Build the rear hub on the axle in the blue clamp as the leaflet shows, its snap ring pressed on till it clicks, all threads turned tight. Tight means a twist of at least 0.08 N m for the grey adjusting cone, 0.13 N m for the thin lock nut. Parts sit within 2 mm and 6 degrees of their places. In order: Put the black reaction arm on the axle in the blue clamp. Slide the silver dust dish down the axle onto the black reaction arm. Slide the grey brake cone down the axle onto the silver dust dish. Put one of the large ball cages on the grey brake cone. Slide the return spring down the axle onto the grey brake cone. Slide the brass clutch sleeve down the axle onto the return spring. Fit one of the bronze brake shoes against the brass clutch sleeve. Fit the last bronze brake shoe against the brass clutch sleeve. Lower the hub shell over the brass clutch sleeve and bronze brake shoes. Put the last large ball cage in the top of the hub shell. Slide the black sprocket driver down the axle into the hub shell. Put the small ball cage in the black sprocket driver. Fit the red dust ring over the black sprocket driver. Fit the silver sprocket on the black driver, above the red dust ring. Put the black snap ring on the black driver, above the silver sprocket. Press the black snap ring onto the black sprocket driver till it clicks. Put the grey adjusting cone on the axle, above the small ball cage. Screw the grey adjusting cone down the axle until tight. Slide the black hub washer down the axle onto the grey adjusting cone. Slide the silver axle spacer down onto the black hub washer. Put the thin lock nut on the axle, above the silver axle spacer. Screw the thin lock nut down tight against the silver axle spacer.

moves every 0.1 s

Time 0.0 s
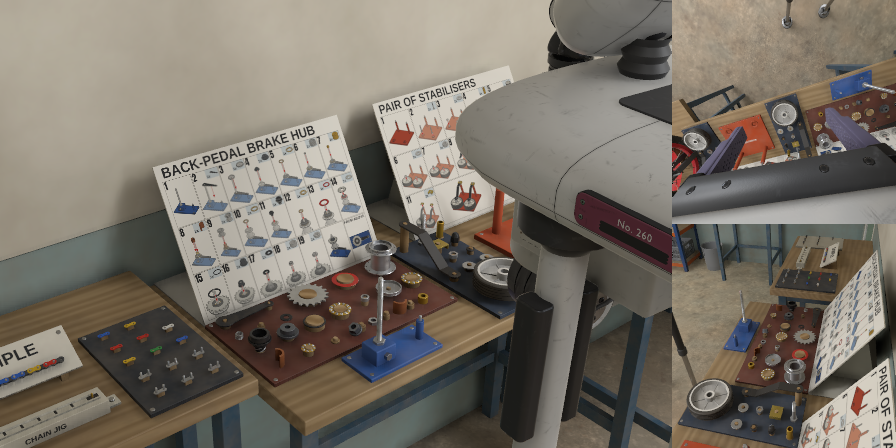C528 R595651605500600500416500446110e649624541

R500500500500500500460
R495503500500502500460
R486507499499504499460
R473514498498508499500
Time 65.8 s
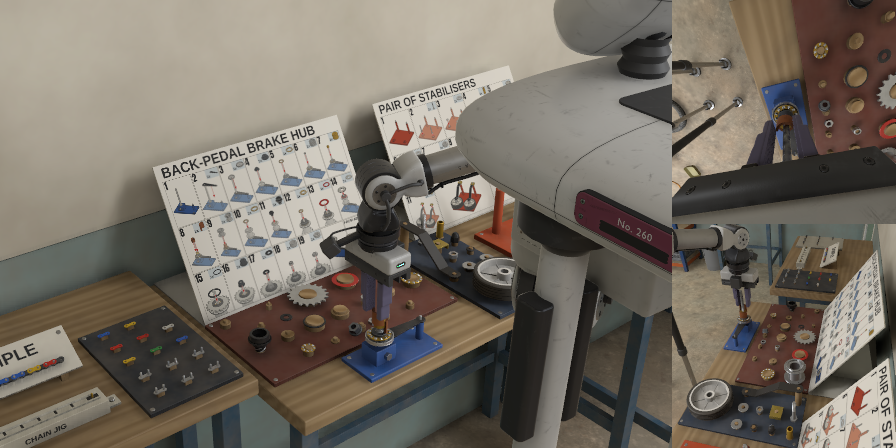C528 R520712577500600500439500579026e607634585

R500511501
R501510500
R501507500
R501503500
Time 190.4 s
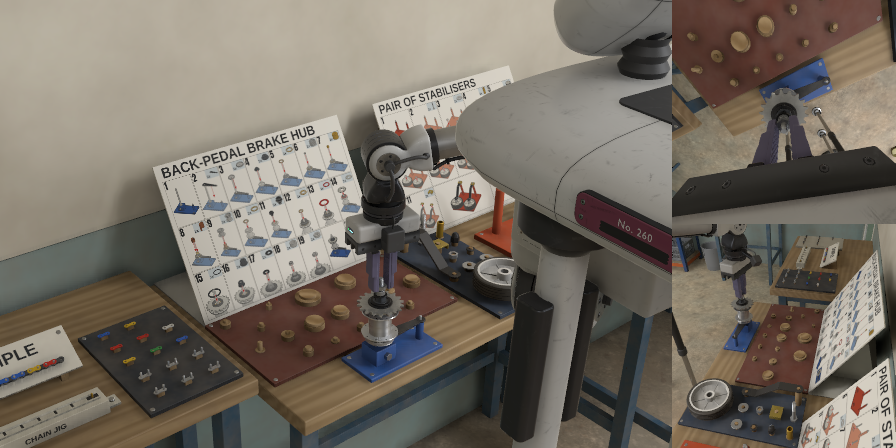C528 R522700579500600499594501533016e610628582

R500500501501555500500
R500500501500554500500e499497499
R500500501500554500500e501505501
R500500501500555500500
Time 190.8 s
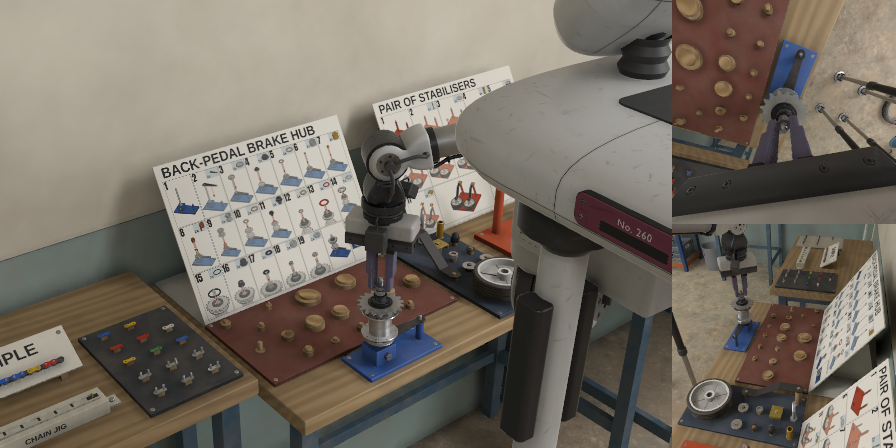C528 R521700579499600499591500458016e610626581

R500500501500555500500e498490497
R500500501500551499500
R500500501500533499500
hold
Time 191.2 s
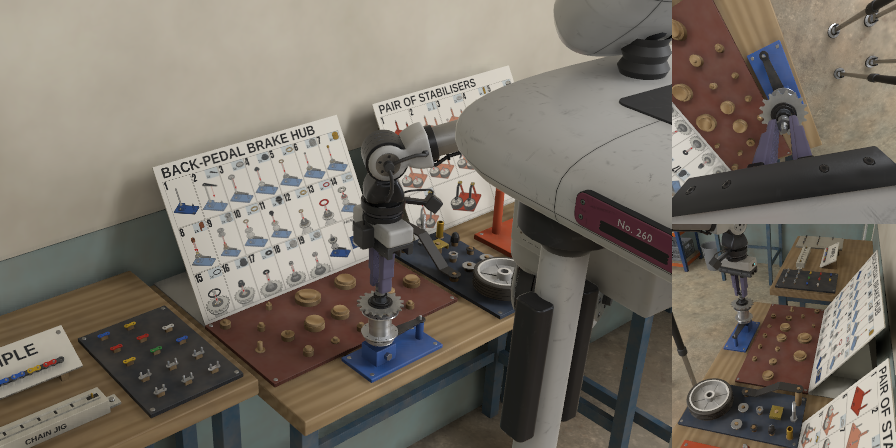C528 R521701579500600499545499411016e609621580

R500500501501503500500
hold
R500500501500500500500
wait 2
R500500501500499500510
R500500501500499500508
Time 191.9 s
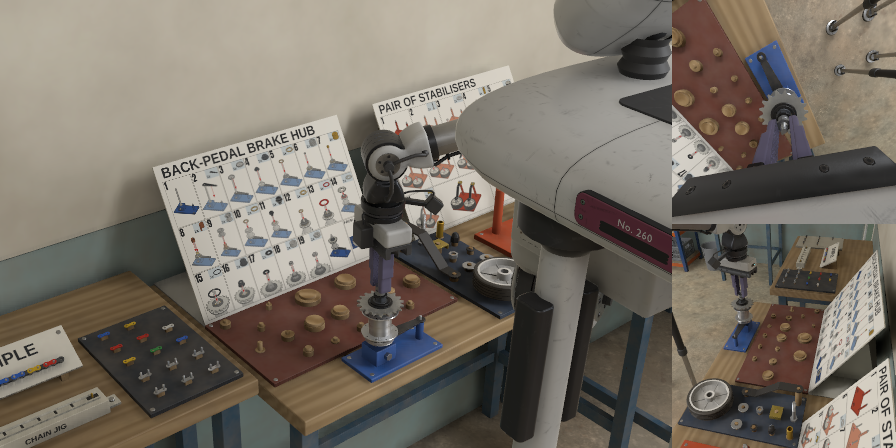C528 R521701579500600499543499410016e609621580

hold
hold
hold
hold
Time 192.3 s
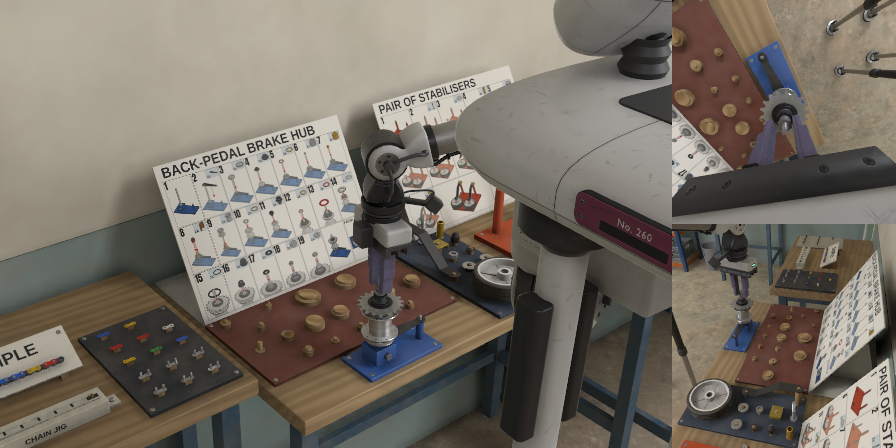C528 R521701579500600499543500410024e609621580

R501500500500496500500
R500500500500478500500
R500500500500458500500e503516505
R500500500500446500500
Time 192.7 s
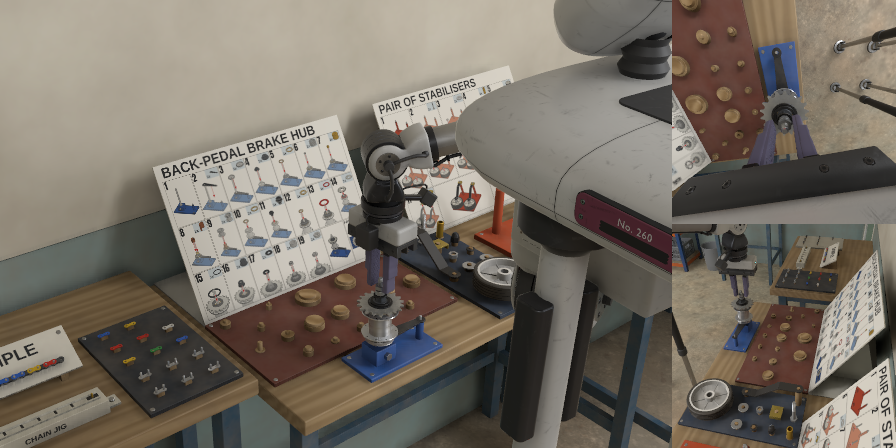C528 R521700579500600499575500434024e609624581

R500500499500444500500
R500500499500443500500
R500500500500443500500
R500500500500444500500
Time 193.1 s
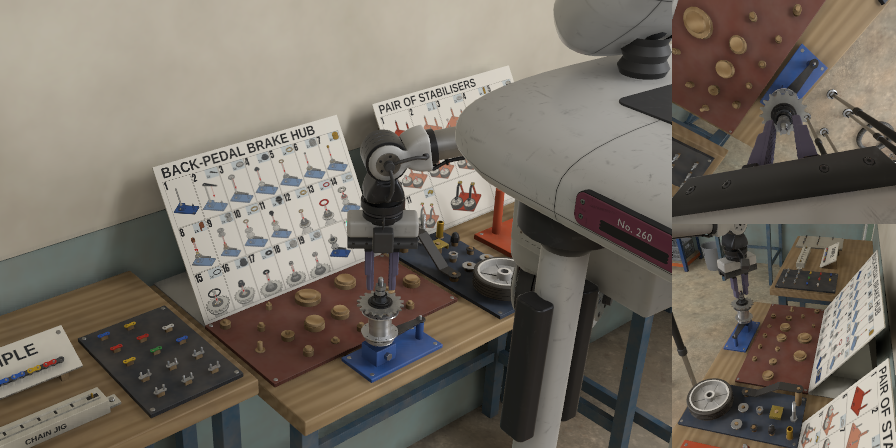C528 R522700579500600500600500508024e610630583

R500500500500444501500
R500500500500444500500
R500500500500444500500e501515503
R499500500500444500500
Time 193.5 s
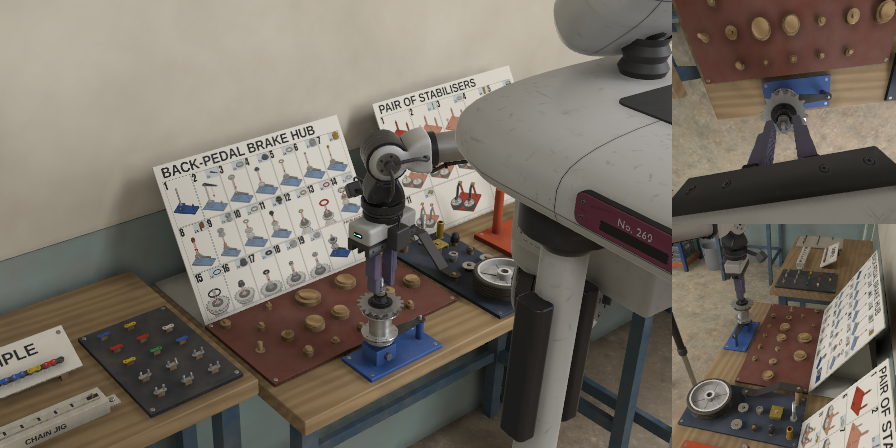C528 R521700579500600500563500577024e611635584

R500501500500444500500
R500501500500443500500
R500500499499443500500
R500500499499444500500
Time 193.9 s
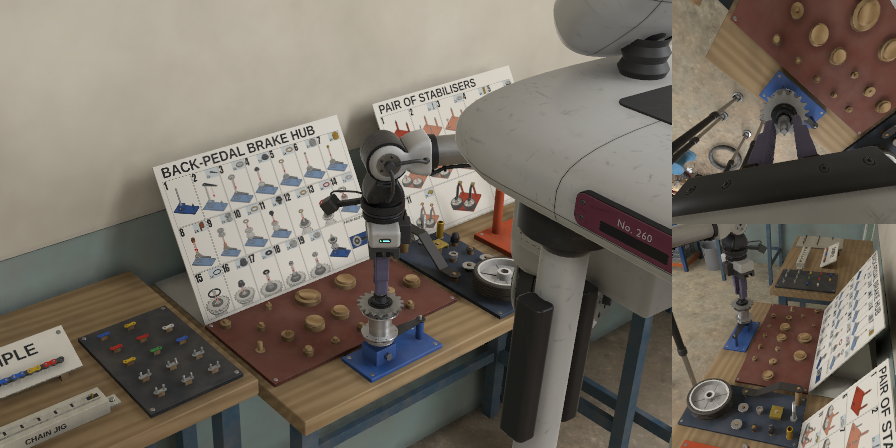C528 R521700579500600499488501599024e611640584

R500500500500444500500
R500500500500444501500
R500500500500444500500
R500500500500444500500e499513502
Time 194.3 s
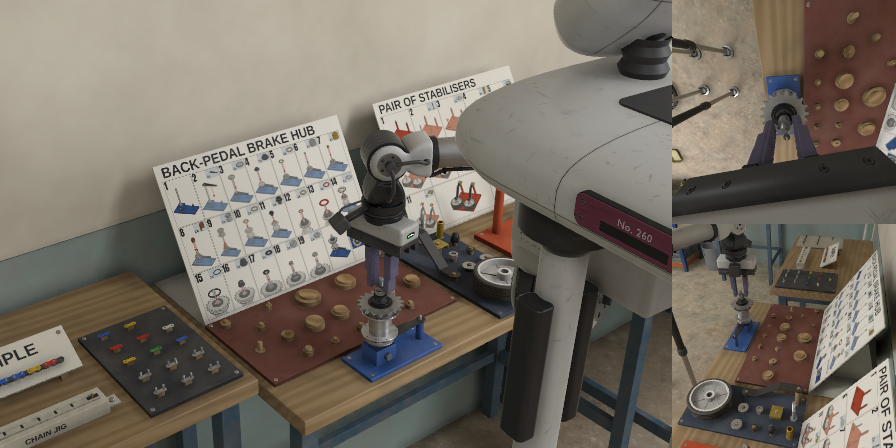C528 R522700579500600500420500560024e611644585

R499500500500443500500
R500500500500443500500
R500500500500444500500
R500500500500444500500
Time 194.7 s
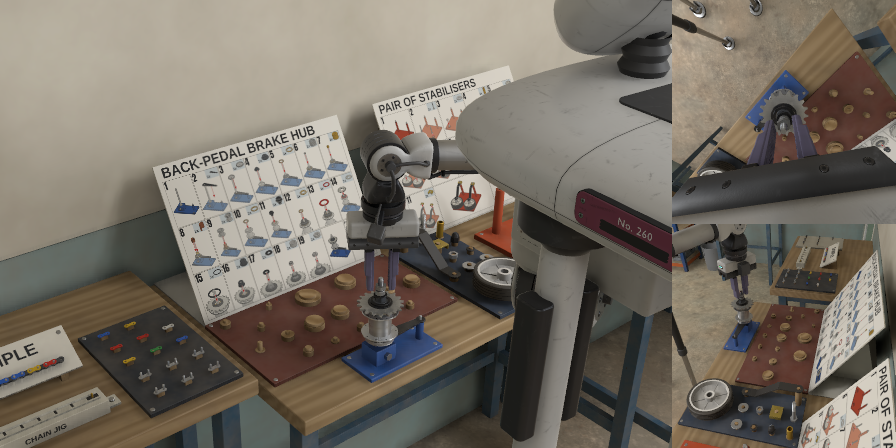C528 R521700579499600500401499484024e611648585

R500500500500444500500
R500500500500444500500
R500500500499447500500
R500500500500466500500
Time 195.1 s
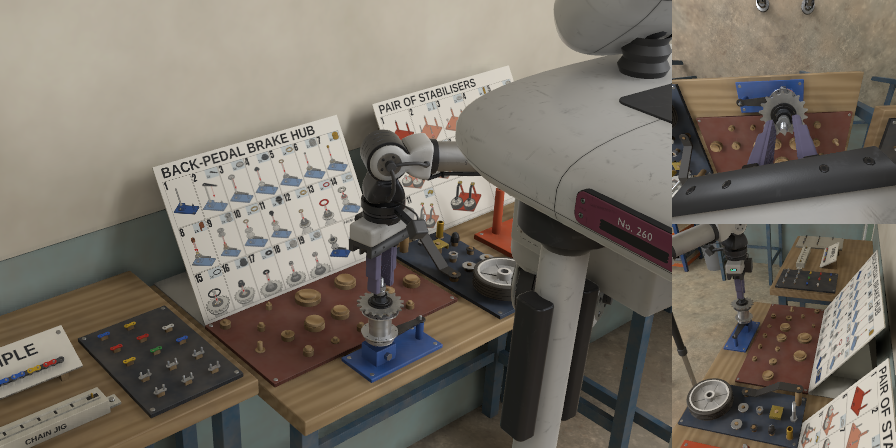C528 R521700579499600500434499425024e611650586

R500500500500487500500
hold
R500500500500500500486
hold
hold
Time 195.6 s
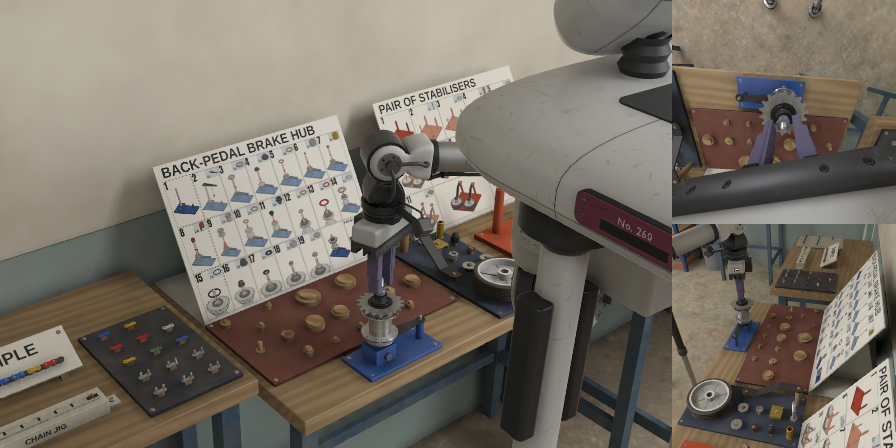C528 R521700579499600500444499417024e611651586

hold
hold
hold
R500500499500504500500
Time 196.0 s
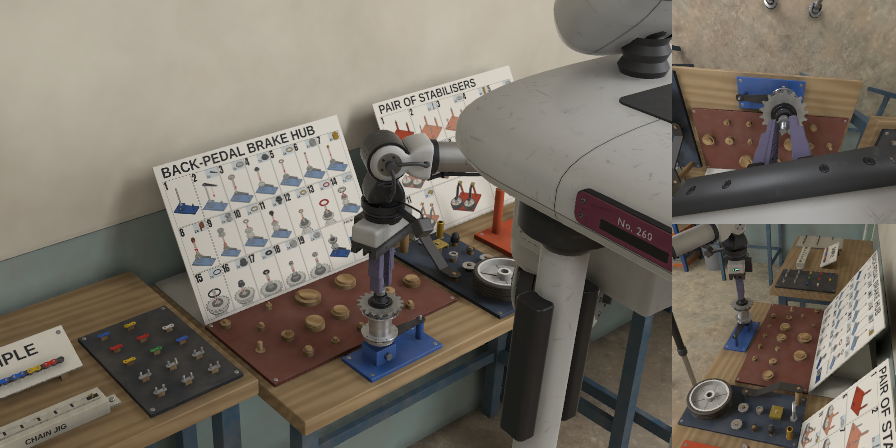C528 R521700579499600500443500418016e611650586

R500500499500523500500e500500500
R500500499500543500500
R500500500500554500500
R500500499500557500500
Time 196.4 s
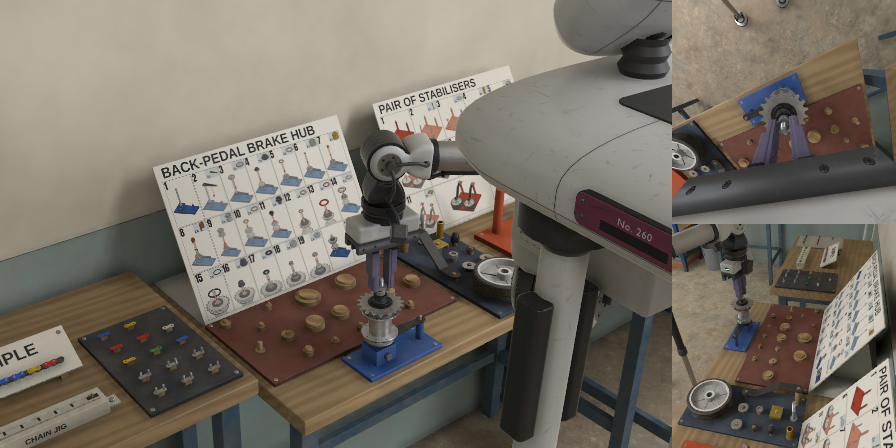C528 R522700579499600500411499455016e611649586

R500500499500557500500
R500500499500557500500
R500500499500557500500e500494499
R500500500500557500500
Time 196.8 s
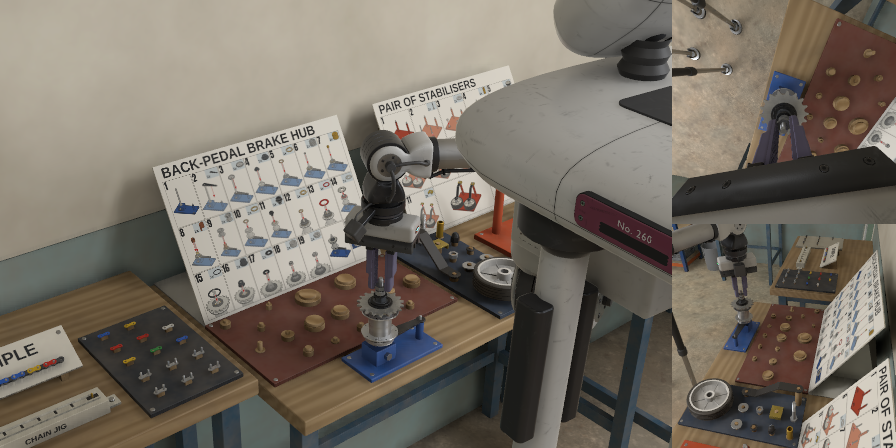C528 R522700579500600500410500544016e611646585

R500500500500557500500
R499500500500557500500
R499500500500557500500e500493500
R499500500500557500500
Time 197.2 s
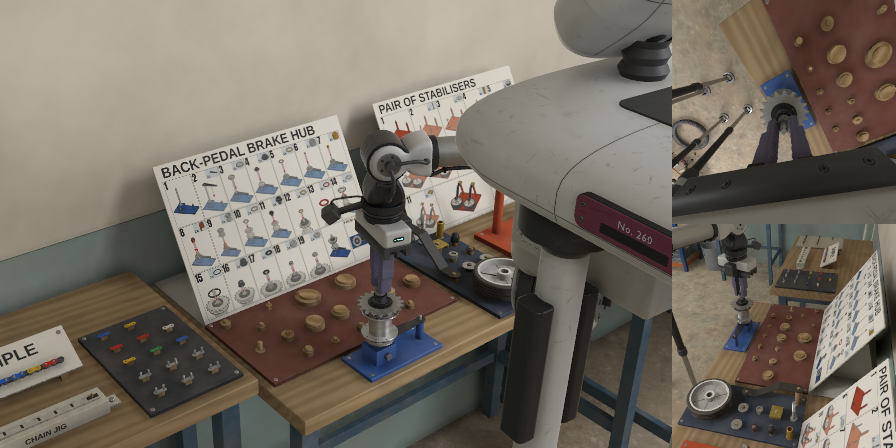C528 R522700579500600500461500592016e611642585

R499500500500557500500
R499500500500557500500
R499500500500557500500
R500500500500557500500
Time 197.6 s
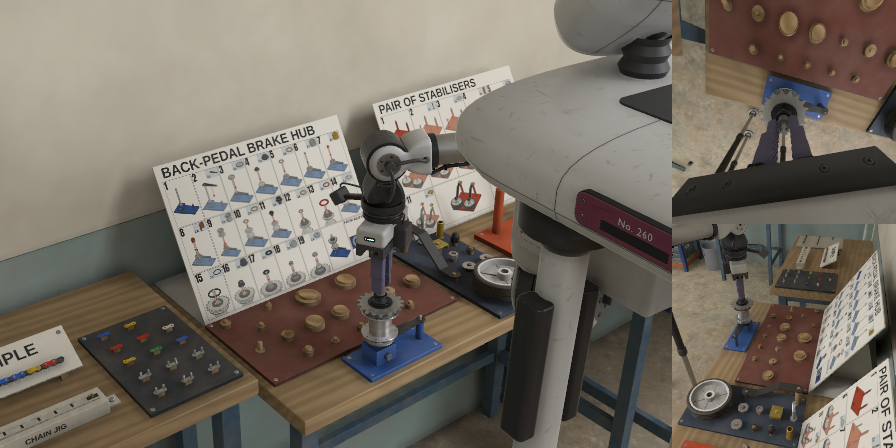C528 R522701579500600499549501587016e611638584

R500500500500557500500
R500500500500557500500
R500500501501557500500e499490498
R500500501501557500500
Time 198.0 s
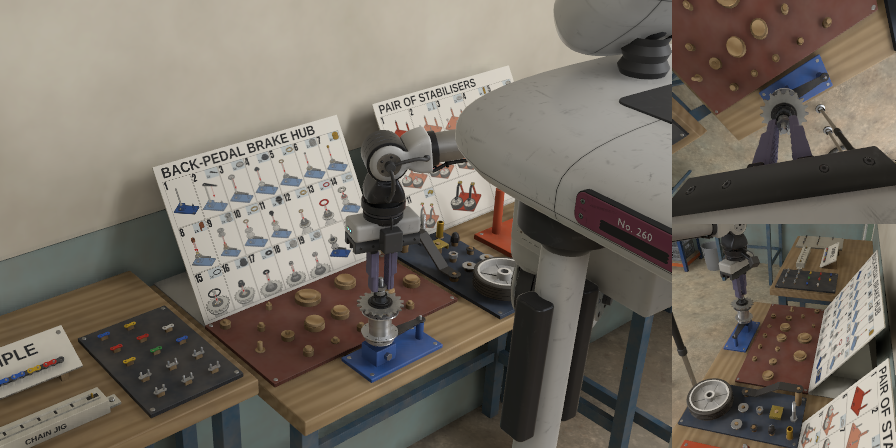C528 R522701579499600500597501524016e611633583

R500500501500557500500
R500500501500557500500
R500500501500557499500
R500500501500557499500
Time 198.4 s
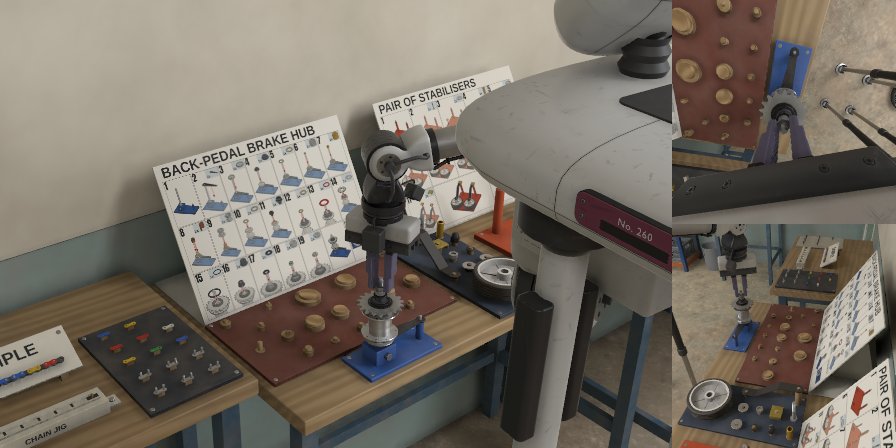C528 R521701579500600499584500446016e610628582

R500500501500557500500
R500500501501553500500e498487496
R500500501501534499500
R500500501500514500500
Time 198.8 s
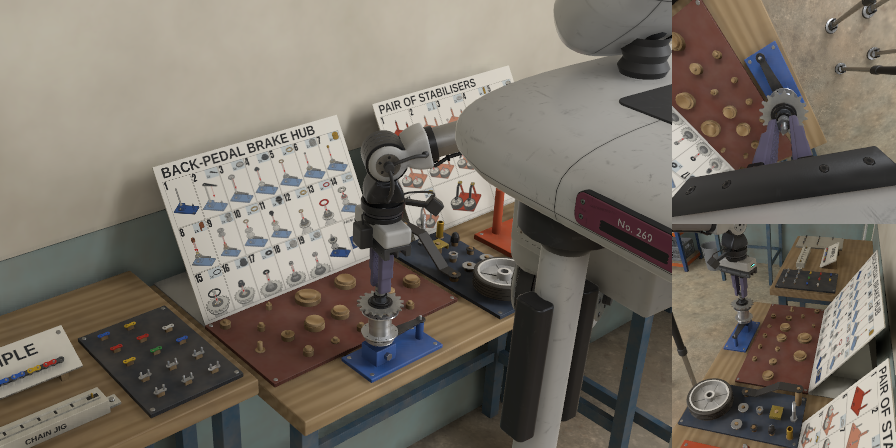C528 R521701579500600500540500408016e609622580

R500500501500503500500
hold
hold
R500500501500499500510
R500500501500499500508
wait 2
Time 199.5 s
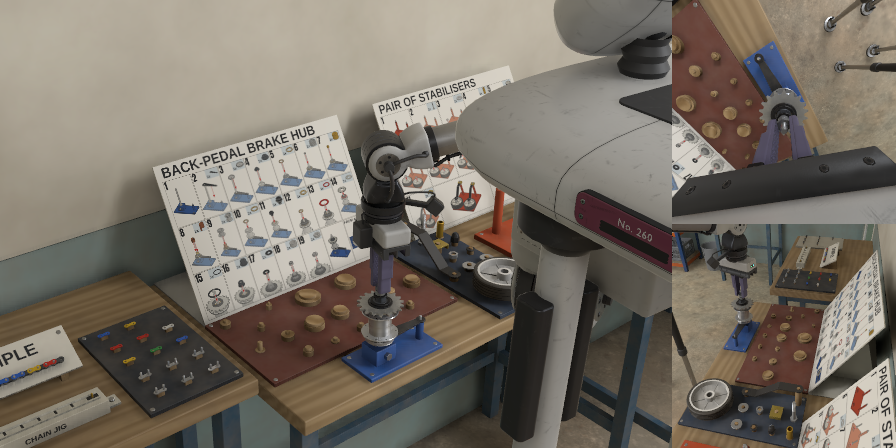C528 R521701579500600499538499407016e609622580

hold
hold
R500500500500496500500
R500500500500478500500
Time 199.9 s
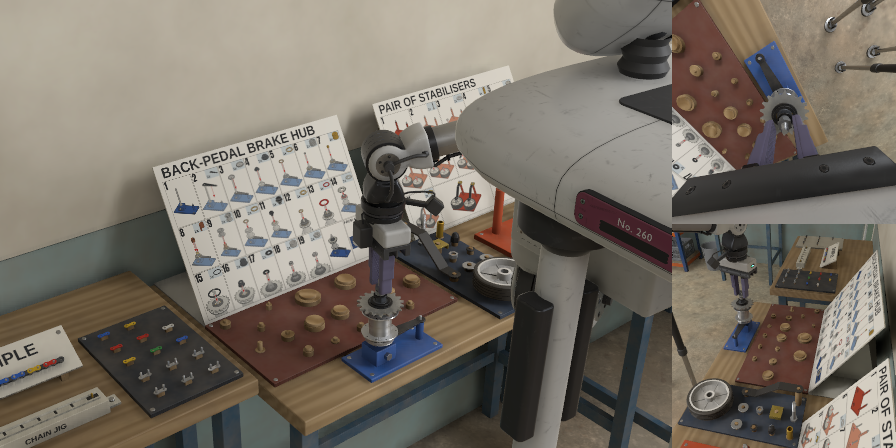C528 R521701579500600499540500408024e609622580

R500500500500458500500
R500500499500446500500
R500500499500444500500
R500500500500444500500
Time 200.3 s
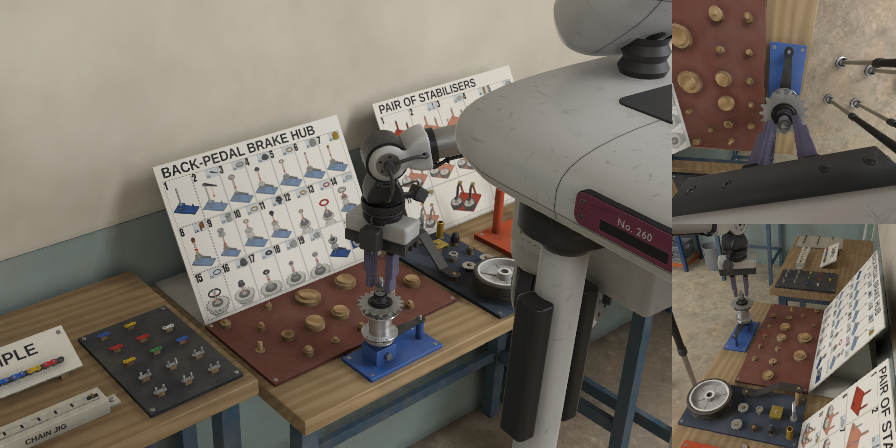C528 R521701579500600499589500454024e610627582

R500500500500444500500e503517504
R500500500500443500500
R500500500500443500500
R500500500500444500500
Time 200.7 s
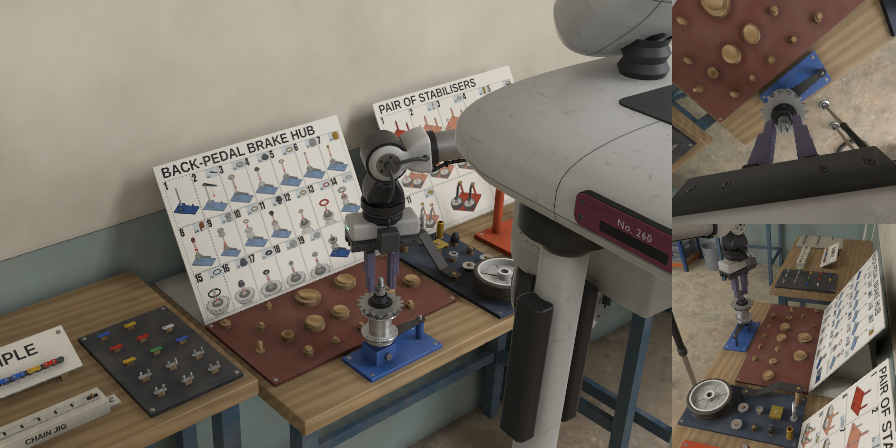C528 R521701579500600500595500532024e611633583

R500500500500444500500
R500500500500444500500
R500500500500444500500
R500501499499444500500
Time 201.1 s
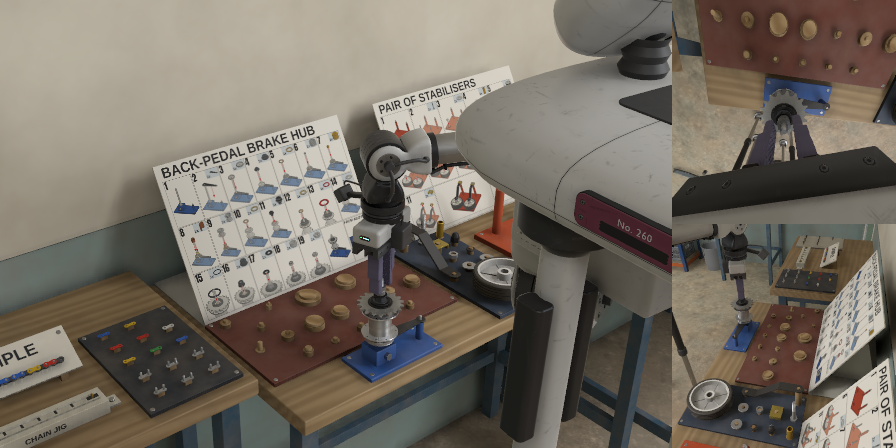C528 R521701579500600500543500590024e611638584

R500501500499443500500
R500500500500443501500e501513501
R500500500500444501500
R500500500500444500500
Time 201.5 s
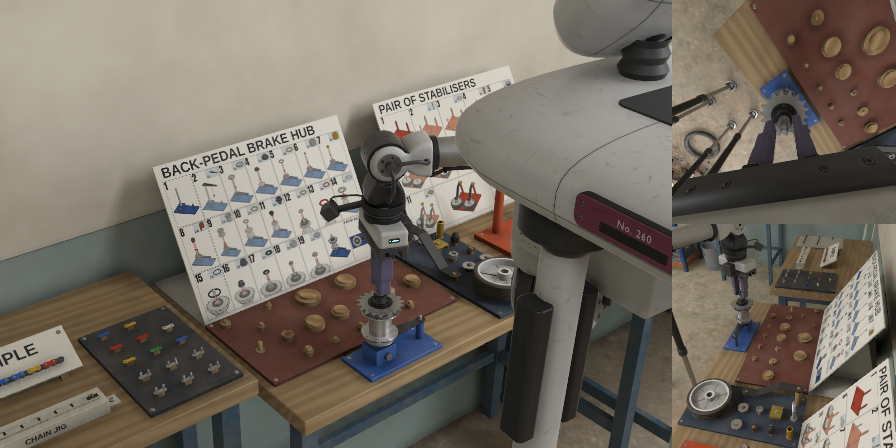C528 R522701579499600500464500593024e611643585

R500500500500444500500
R500500500500444500500
R500500500500444500500
R500500500500444500500
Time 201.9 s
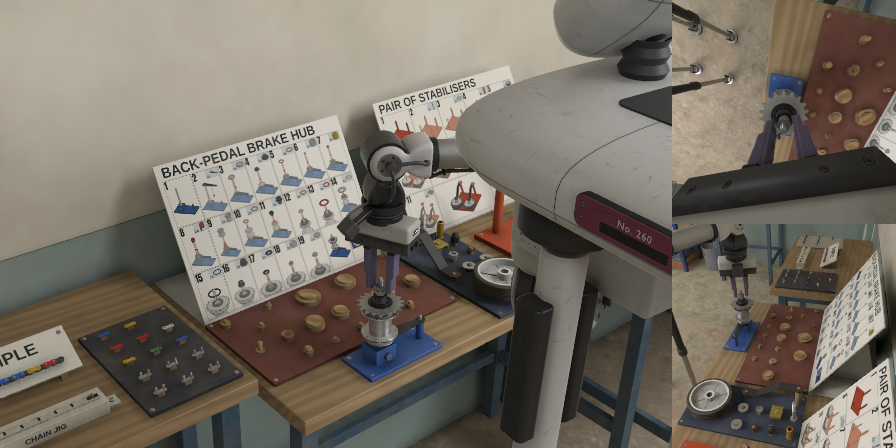C528 R522701579499600500408499539024e611646585

R500500500500443500500
R500500500500443500500e498510501
R499500499500444500500
R500500500500444500500
